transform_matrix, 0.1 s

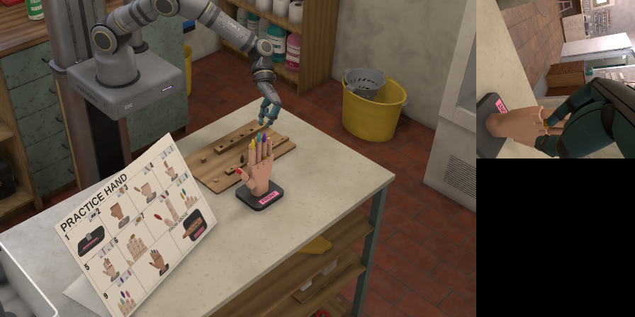R 588 167 188, 9 -54 -84, 99 -7 14, 7, tips 13 25 105, 13 53 106, 6 36 62. Base. Camera 1618 -879 1251, -57 52 -63, 67 74 0
matrix: 0.133 0.987 0.086 0.588 0.839 -0.066 -0.540 0.167 -0.527 0.144 -0.837 0.188; gripper: 0.007; thumb: 0.013 0.025 0.105; index: 0.013 0.053 0.106; middle: 0.006 0.036 0.062
base: 0.000 0.000 0.000

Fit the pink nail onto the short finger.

matrix: 0.129 0.988 0.079 0.554 0.854 -0.070 -0.515 0.199 -0.503 0.134 -0.854 0.146; thumb: 0.013 0.026 0.105; middle: 0.006 0.037 0.062
